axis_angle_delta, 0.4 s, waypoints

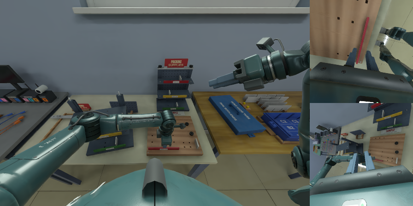R 426 -209 449, 46 61 -64, 35 -79 -50, 20. L 398 -55 84, 0 0 -100, -100 0 0, 28. Base. Head 0 42. Camera 113 0 642, 74 0 -67, 0 -100 0

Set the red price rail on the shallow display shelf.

right position: 0.0 0.0 0.0
left position: 0.0 0.0 -6.4; rotation: 0.95 -0.28 0.11 0.4
